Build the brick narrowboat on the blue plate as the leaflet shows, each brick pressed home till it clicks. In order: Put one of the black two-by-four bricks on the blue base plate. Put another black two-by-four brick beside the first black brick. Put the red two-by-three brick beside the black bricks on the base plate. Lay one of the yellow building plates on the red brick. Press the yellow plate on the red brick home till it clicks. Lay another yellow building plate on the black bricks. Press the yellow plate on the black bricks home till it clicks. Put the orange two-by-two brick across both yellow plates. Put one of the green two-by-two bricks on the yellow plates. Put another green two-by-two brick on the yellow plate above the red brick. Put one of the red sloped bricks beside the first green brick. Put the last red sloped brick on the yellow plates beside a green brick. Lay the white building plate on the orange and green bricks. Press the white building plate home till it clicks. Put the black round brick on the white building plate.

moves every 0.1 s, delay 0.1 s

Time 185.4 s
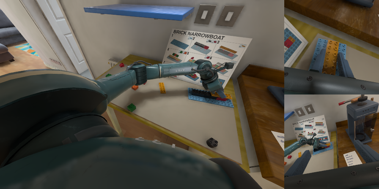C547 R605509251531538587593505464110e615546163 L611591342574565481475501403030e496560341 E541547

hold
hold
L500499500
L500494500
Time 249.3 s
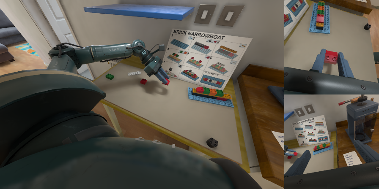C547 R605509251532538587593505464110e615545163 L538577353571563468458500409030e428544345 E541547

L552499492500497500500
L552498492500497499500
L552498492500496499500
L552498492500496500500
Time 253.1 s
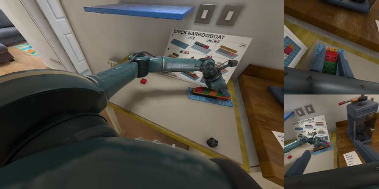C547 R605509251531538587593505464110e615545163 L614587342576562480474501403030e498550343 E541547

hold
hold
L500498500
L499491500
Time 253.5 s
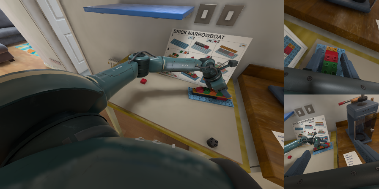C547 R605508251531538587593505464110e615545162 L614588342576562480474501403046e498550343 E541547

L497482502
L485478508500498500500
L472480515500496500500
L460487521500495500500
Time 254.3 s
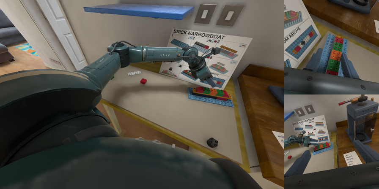C547 R605508251531538587593505464110e615545163 L592578353577562487483501401046e475543351 E541547

L452502524500494501500e454496502
Re500500500 L451502525500494500500
L451501525500495500500
L452502524500495501500
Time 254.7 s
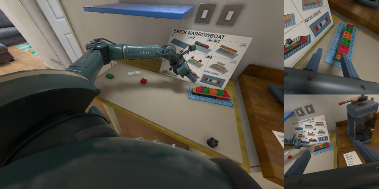C547 R605508251531538587593505464110e615545163 L571578363578563495493501400046e454541352 E541547

L452503524500494501500
L452501525500494500500
L452502525500494500500
L452502524500494501500
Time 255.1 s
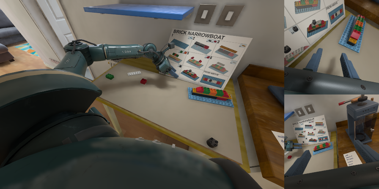C547 R605509251531538587593505464110e615545163 L549579374578563502501501400046e436542348 E541547

L452502524500494501500
L451502525500495501500
L451502525500495500500
L452501525500494500500
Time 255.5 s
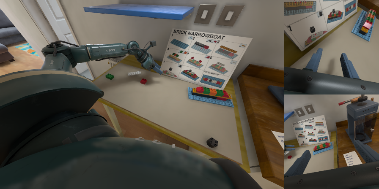C547 R605509251531538587593505464110e615545163 L528580385577564508510501401046e421541342 E541547

L452502525499494501500
L451502525500494501500
L452503524500494500500
L455505523500494500500
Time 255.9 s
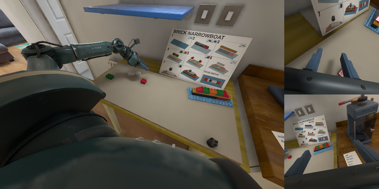C547 R605509251531538587593505464110e615545163 L506581395575564515519501402046e412539335 E541547

L461509520500495501500
L474514513500497501500
L487516506
L496511503500499500500
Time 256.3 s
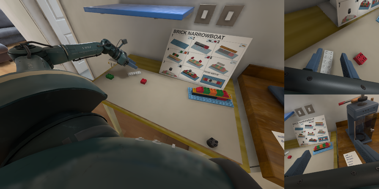C547 R605509251531538587593505464110e616545163 L490585404574564520526501403046e408538331 E541547

hold
hold
hold
L500507499
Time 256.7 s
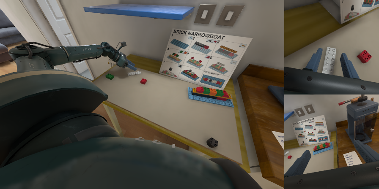C547 R605509251531538587593505464110e615545163 L488588404574564521526501404046e408539331 E541547

L500514498
L500518498
L500519499500499500500
L500516500
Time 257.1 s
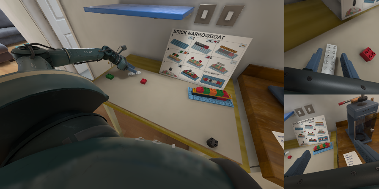C547 R605509251531538587593505464110e615545163 L489594404574564521527501404046e408539332 E541547

L499513500
hold
L500502500
hold
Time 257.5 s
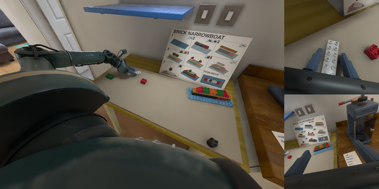C547 R605509251531538587593505464110e615545163 L488598404574564521527501404046e409540332 E541547

L500500500500500500460
L500500500500500500460
L500500500500500500460
hold
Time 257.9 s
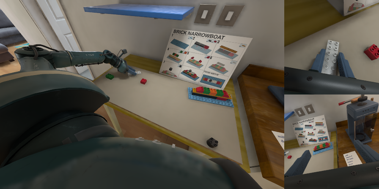C547 R605509251531538587593505464110e615545163 L488598404574564521527501404031e409540332 E541547

hold
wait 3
L501487500
L504474498500501500500
L516469491500503500500
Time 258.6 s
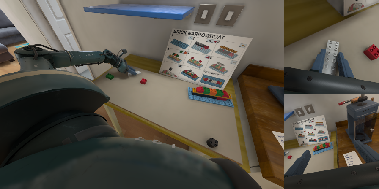C547 R605509251531538587593505464110e615545163 L489596404574564521527501404030e409540332 E541547

L531472484500505500500
L541480479500506500500
L546489476500506500500
L548493475500507500500e516502514
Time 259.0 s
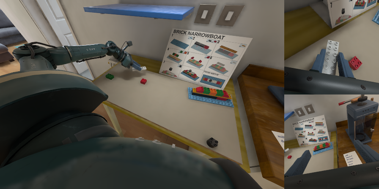C547 R605509251531538587593505464110e615545163 L500585398575565517521501402030e410539333 E541547

L548495475500507500500e519500516
L548495475500507499500
L548496474500506499500
L548496474500506500500
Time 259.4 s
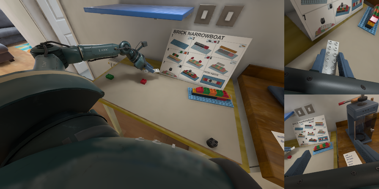C547 R605509251531538587593505464110e616546163 L521582387576564509511501401030e418540339 E541547

L548495475500507500500
L547495475500507500500
L547496475500506500500
L547496475500506500500e539498514
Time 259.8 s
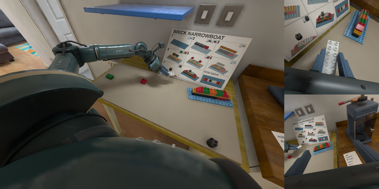C547 R605509251532538587593505464110e616546163 L543580376577564501501501400030e431542346 E541547

L547496475500507500500
L547495475500507500500
L548496475500506499500
L548495475500506499500
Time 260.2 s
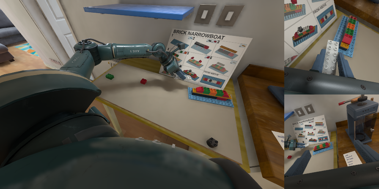C547 R605509251532538587593505464110e615545163 L563578364576565493491501400030e449542352 E541547

L547495475500506500500
L547496475500506500500
L546499475500506500500e546499495
Re500500500 L541504478500506500500e542501493
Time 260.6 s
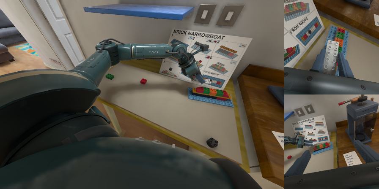C547 R605509251532538587593505464110e615545163 L585576353575564486481501402030e469542352 E541547

L534510482500505499500e534506492
L520515490500503499500
L507515496
L501511499
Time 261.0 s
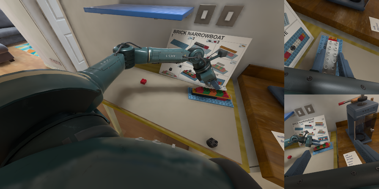C547 R605509251532538587593505464110e615546163 L599580346574564481474501403030e483544349 E541547

hold
hold
hold
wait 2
L499501500
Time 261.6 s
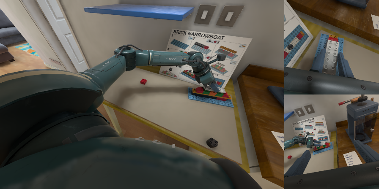C547 R605509251531538587593505464110e616546163 L599583345574564481474501403030e484546349 E541547

L499502500
L500503500
L500503500
L500504500
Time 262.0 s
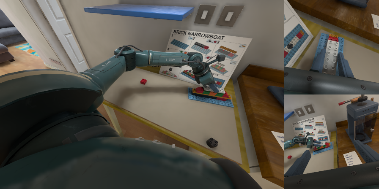C547 R605509251531538587593505464110e616546163 L599584345574564481474501403030e484546349 E541547

L500504500
L500506500500500501500
L500509500
L500514500500500502500
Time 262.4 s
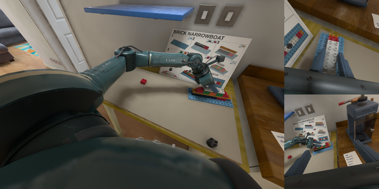C547 R605509251532538587593505464110e616546164 L599585346574564481474501403030e484547349 E541547

L499518500
hold
L499518500
hold
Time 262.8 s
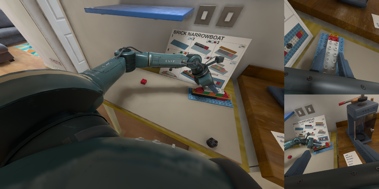C547 R605509251532537587593505464110e616546164 L600585346575563481474501403030e484548349 E541547

hold
L500511500
L500505500500500503500
L500503500500500502500
L500501500500500502510
L500501500500500502508
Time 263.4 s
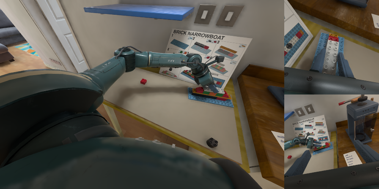C547 R605509251531538587593505464110e616546163 L599585346575563481474501403030e483547349 E541547

hold
hold
L500499500
L500495500
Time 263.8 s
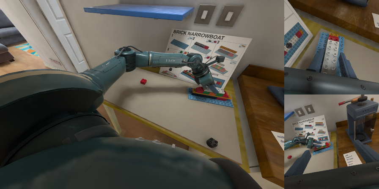C547 R605509251532538587593505464110e616546163 L599585345574564481474501403038e484547349 E541547

L500491500
L500490501
L499491501
L499494501
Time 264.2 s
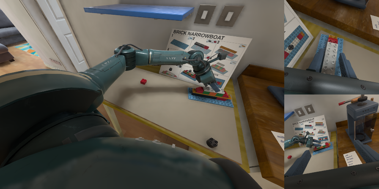C547 R605509251531538587593505464110e616546163 L599582346574564481474501403038e484545349 E541547

L500498500
hold
L500501500500500500478
hold
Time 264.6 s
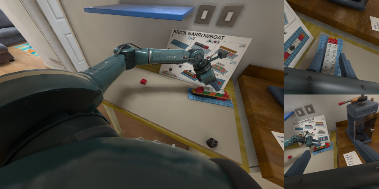C547 R605509251531538587593505464110e616546163 L599581346574564481474501403037e484545349 E541547

L500500500
hold
L500501500500500500484
L500504500
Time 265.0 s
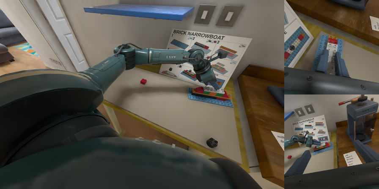C547 R605509251531538587593505464110e616546163 L599581346574564481474501403012e484545349 E541547

L500507500
L500509500
L500509500
L500512500501500501500
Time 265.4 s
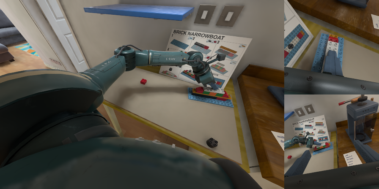C547 R605509251531538587593505464110e616546163 L599583346574564481474501403000e484546349 E541547

L500519500501500503500
L499528500
L499536500500501505500
L499536500
